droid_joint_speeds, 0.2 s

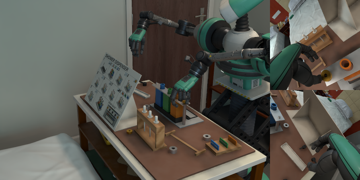R joints -42 80 71 115 101 -75 -13, 419 -388 1056, 0 0 -100, 86 50 0, 37, tips 15 21 124, 24 73 125, 6 73 125, -10 40 67, -21 39 60. L joints 128 44 -120 127 64 -66 89, 465 99 966, 0 0 -100, -100 0 0, 44, tips 12 -15 125, 24 -74 125, 6 -74 125, -10 -40 66, -22 -39 59. Torso joints 237. Base. Camera 1271 1227 1627, -42 -82 -40, -89 46 -1

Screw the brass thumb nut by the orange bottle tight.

[0.01, -0.02, 0.01, 0.02, 0.00, -0.02, 0.00, 0.62, 0.000, 0.000, 0.000, 0.000, 0.000, 0.000, 0.000, 0.000, 0.000, 0.000, 0.000, 0.000, 0.000, 0.000, 0.000, -0.11, -0.33, 0.14, -0.24, 0.06, -0.04, 0.10, 0.62, 0.007, -0.012, 0.000, 0.000, 0.000, 0.000, 0.000, 0.000, 0.000, 0.000, 0.000, 0.000, 0.000, 0.000, 0.000, 0.000, 0.000, 0.000, 0.00]
